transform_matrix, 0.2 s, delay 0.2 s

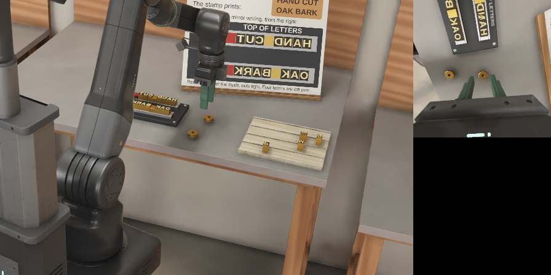R 575 -11 913, 0 1 -100, 99 15 0, 36. Camera -920 -749 1800, 77 38 -52, 48 -88 7
matrix: -0.149 0.989 -0.003 0.575 0.989 0.149 0.005 -0.011 0.006 -0.002 -1.000 0.913; gripper: 0.036

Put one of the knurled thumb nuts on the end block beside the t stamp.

matrix: -0.307 0.952 -0.001 0.578 0.952 0.307 0.000 -0.020 0.000 -0.001 -1.000 0.889
